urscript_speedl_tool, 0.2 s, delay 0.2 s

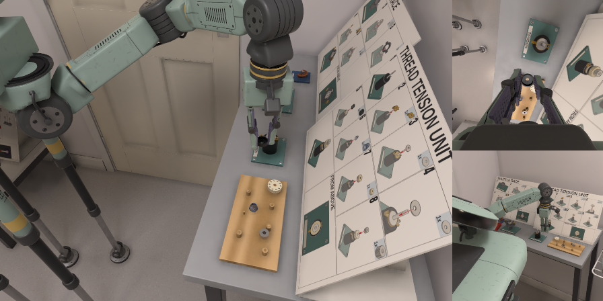R 67 423 471, 0 100 0, 100 0 2, 23. Camera 529, -1 70 71, 100 2 0

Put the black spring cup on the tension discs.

speedl(in_tool([0.076, 0.037, 0.024, 0.00, 0.00, 0.00]), a=5)
rq_move(217)
